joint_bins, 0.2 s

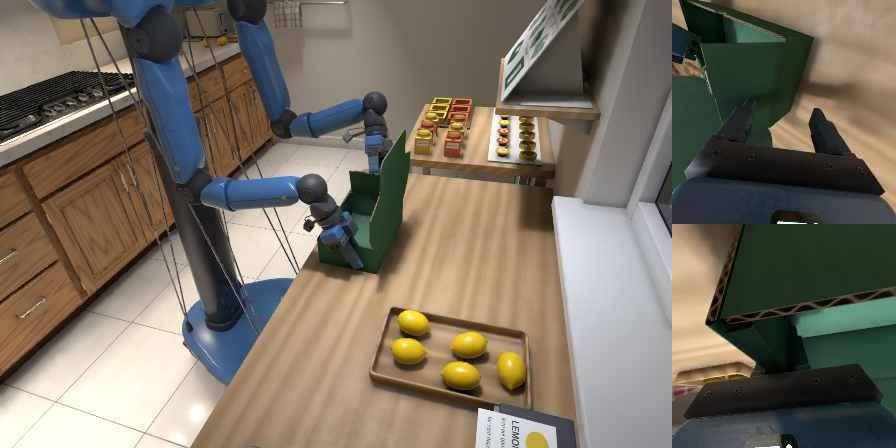R joints -3 -6 106 -4 -70 8, 504 -208 29, 49 -4 -87, 9 100 1, 13. L joints -3 5 106 33 -97 11, 495 74 114, 17 -55 -82, 6 84 -54, 75. Torso joints 707. Base. Camera 742 -1033 728, -28 78 -56, 95 29 -6

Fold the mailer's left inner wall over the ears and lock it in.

128 128 128 128 128 128 11 113 127 124 122 141 137 183 128 128 128 128
